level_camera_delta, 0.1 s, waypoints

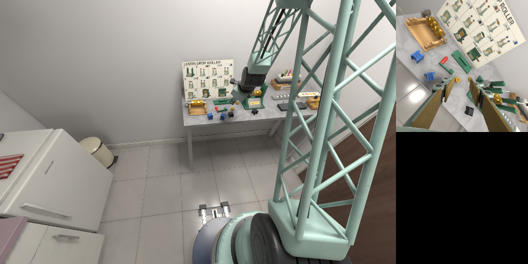R 257 579 798, 3 79 61, 64 -49 59, 52. Base. Camera 741, 0 76 65, 100 0 0

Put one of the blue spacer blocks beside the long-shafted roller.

R430530470512517529500 B500500500
